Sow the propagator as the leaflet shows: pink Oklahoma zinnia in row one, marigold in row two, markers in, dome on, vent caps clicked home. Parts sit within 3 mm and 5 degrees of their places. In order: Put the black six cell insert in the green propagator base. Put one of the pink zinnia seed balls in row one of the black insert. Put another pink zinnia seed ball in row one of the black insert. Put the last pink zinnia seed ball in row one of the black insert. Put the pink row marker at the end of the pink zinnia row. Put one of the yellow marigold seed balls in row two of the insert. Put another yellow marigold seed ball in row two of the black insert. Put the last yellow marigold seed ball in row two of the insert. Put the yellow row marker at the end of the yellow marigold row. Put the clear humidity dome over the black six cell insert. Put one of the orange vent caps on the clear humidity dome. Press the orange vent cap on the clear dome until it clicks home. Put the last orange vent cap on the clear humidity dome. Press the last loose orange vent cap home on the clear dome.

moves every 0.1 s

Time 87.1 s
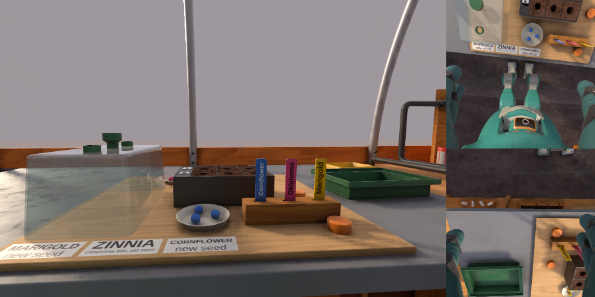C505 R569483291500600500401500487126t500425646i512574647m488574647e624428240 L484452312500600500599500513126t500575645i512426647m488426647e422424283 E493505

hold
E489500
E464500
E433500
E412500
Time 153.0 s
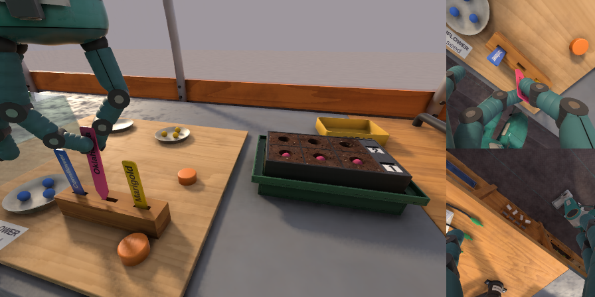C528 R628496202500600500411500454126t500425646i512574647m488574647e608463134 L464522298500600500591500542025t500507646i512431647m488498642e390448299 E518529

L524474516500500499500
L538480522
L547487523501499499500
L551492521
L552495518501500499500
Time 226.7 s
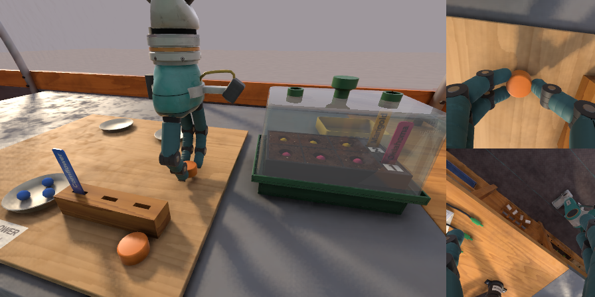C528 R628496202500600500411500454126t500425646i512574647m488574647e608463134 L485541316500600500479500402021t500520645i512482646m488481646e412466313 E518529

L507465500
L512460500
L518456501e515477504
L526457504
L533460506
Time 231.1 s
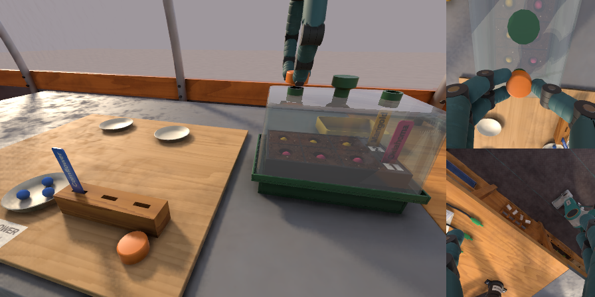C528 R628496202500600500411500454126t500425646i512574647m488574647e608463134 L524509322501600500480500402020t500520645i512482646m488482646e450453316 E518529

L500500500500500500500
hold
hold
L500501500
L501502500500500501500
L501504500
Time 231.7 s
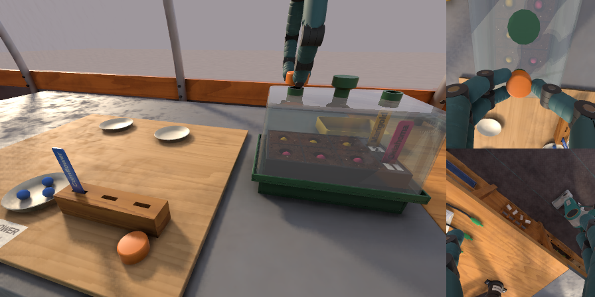C528 R628496202500600500411500454126t500425646i512574647m488574647e608463134 L525509322500600500480500402020t500520645i512482646m488482646e450453316 E518529

L501506500
L500506500
L500505500
L500503500
hold
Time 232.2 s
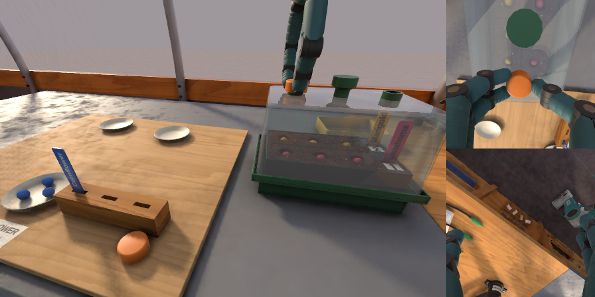C528 R628496202500600500411500454126t500425646i512574647m488574647e608463134 L525512322500600500480500402020t500520645i512482646m488482646e451454316 E518529

hold
Lt500490497i500508497m500508497
L500499500t500497499i500503499m500503499
Lt500501500i500499500m500499500
L499497500t500502500i500498500m500498500
L498492500500501500500t500503500i500497500m500497500
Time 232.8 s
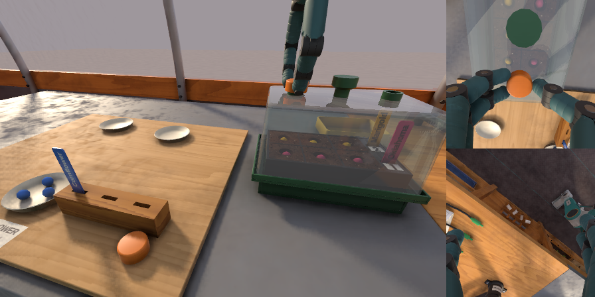C528 R628496202500600500411500454126t500425646i512574647m488574647e608463134 L525511322500600500480500402024t500522645i512480647m488480646e450454316 E518529

L498487500t500504500i500496500m500496500
L499490500t500507500i500492500m500493500
Lt500505500
L500500500500500500500
Lm500498500
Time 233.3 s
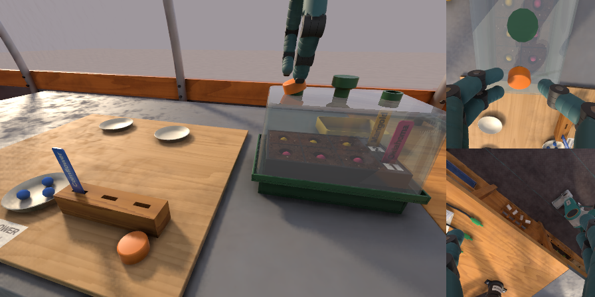C528 R628496202500600500411500454126t500425646i512574647m488574647e608463134 L524507322500600500479500402039t500529645i512472647m488473646e450452316 E518529

Lt500496500i500504500m500504500
L500501501t500488500i500512500m500512500
L501502502i500512500
L501502501500500499500t500489500i500512500m500511500
L500502500t500493497i500506498m500506498
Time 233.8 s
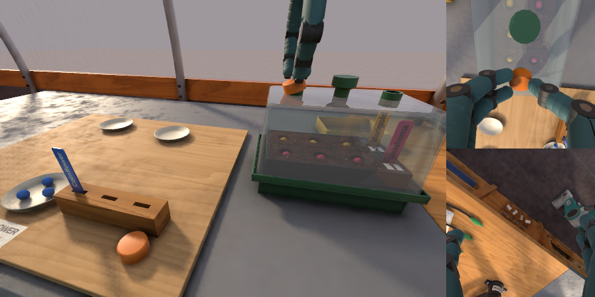C528 R628496202500600500411500454126t500425646i512574647m488574647e608463134 L524508323501600500479500402013t500516645i512485647m488485647e450453316 E518529

L499503499t500498500i500503500m500503500
L499505500t500493498i500506498m500506498
L500507500t500485494i500513496m500512496
L499509500t500479489i500518492m500516493
L499509501t500481490i500517492m500511495
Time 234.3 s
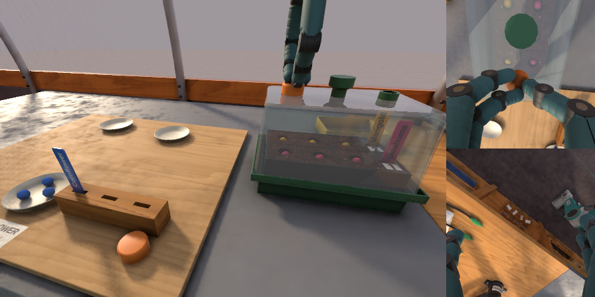C528 R628496202500600500411500454126t500425646i512574647m488574647e608463134 L525510322501600500479500402002t500510643i512486647m488497642e449454317 E518529

L499508502t500486493i500515493m500503499
L498510503t500489495i500514494m500498501
L498512503t500491496i500512495m500497502
L500501502t500492497m500497502
L499501502
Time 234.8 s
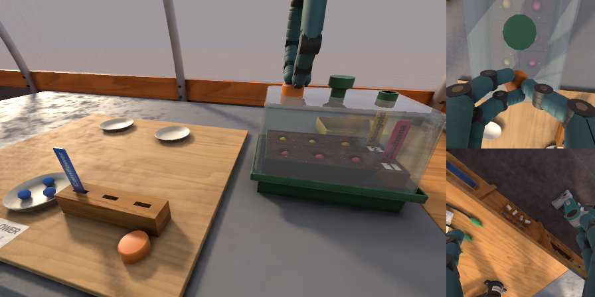C528 R628496202500600500411500454126t500425646i512574647m488574647e608463135 L525510322501600500479500402001t500509643i512485647m488498642e450454317 E518529

hold
hold
hold
hold
L499501503t500493497i500511496m500497501
L499499503501499501500t500500499i500505497m500491502
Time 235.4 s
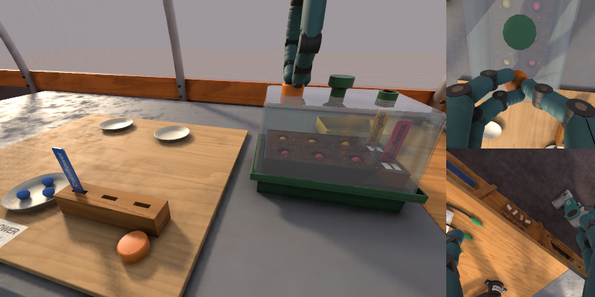C528 R628496202500600500411500454126t500425646i512574647m488574647e608463134 L525510322501600500479500402001t500509643i512485647m488498642e450454317 E518529

L498492501501496500500t500512502i500494499m500481504
L497485497501493500500t500519503i500488500m500476505
L491483491500488500500t500518503i500486501m500481503
L485488487500484500500
L480494485500482500500t500504500i500496500m500496500
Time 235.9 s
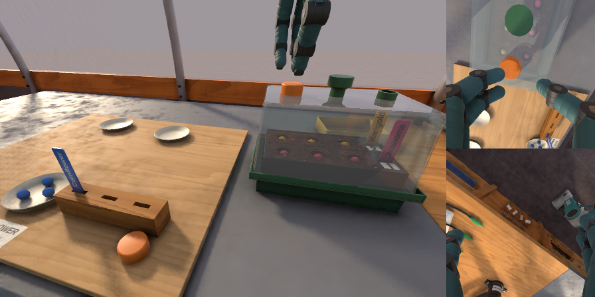C528 R628496202500600500411500454126t500425646i512574647m488574647e608463134 L521504319500600501496501400037t500528646i512473647m488473647e446450316 E518529

L477500484500482500500
L477505483500482500500
L478507482500482500500
L478509483499482500500
L478511483499482500500
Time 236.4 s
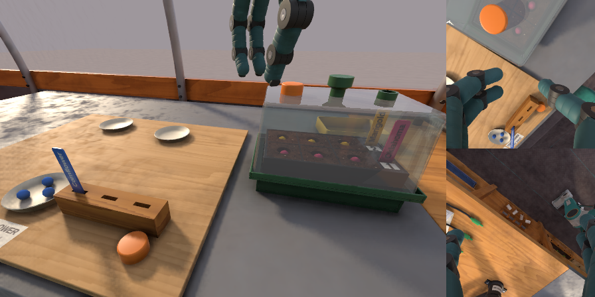C528 R628496202500600500411500454126t500425646i512574647m488574647e608463134 L509506310501600501529501404039t500529645i512472647m488472647e434450316 E518529

L478512483499482500500
L479513483500482500500
L480512484500482500500e483499497
L480512484499481501500
L479512484499481500500
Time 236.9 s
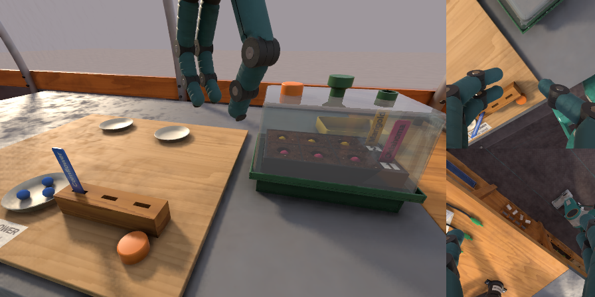C528 R628496202500600500411500454126t500425646i512574647m488574647e608463134 L497513301500600501560501420039t500529645i512472647m488472647e424450315 E518529

L479514484500482500500
L479514484500482500500
L478514483500482500500
L479515483500482500500
L481517484499482500500
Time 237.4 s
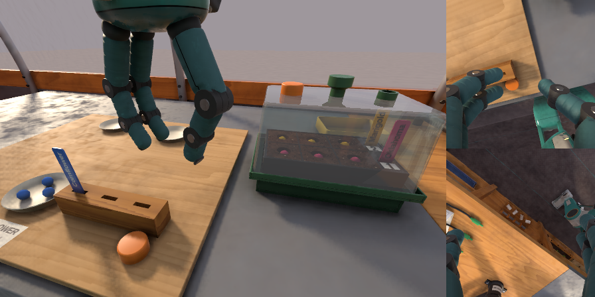C528 R628496202500600500411500454126t500425646i512574647m488574647e608463134 L486521292500600502583501445039t500529645i512472647m488472647e414453313 E518529

L481520486499482500500
L482520488500483500500
L488514492500488500500
L494508496500493500500
L496506498500495501500
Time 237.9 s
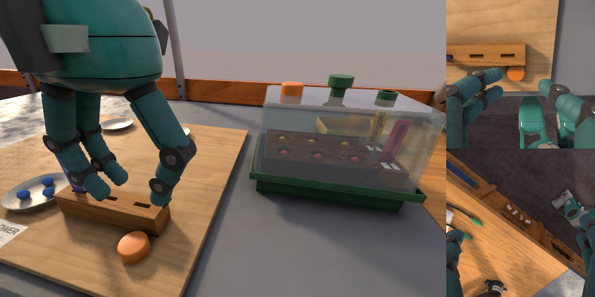C528 R628496202500600500411500454126t500425646i512574647m488574647e608463134 L478529287500600501595500468039t500529645i512472647m488472647e409458311 E518529

L497506498500496501500
L498506498500496500500
L499507497500497500500e497522500
L500507497500498500500e495552497
L497506499500495500500e492572490
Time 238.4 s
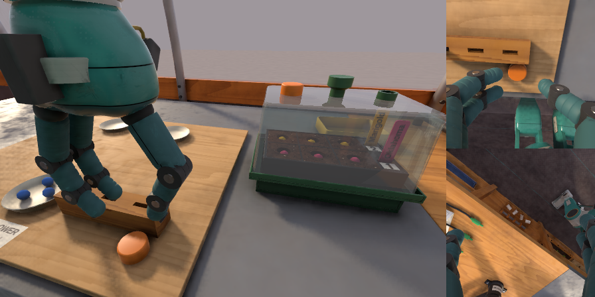C528 R628496202500600500411500454126t500425646i512574647m488574647e608463134 L477532285500600501596501474039t500529645i512472647m488472647e407470311 E518529

L495511500500490500500e491558487
L496518499500487500500e494535490
L499518499500491500500
L500514499500496500500
L500507500
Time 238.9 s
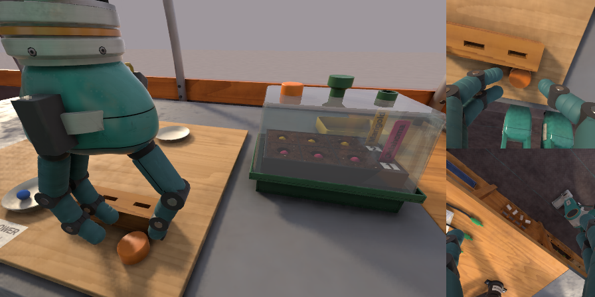C528 R628496202500600500411500454126t500425646i512574647m488574647e608463134 L476539285500600500599500489039t500529645i512472647m488472647e404488306 E518529

hold
hold
L500503498
L500506498
L501507498
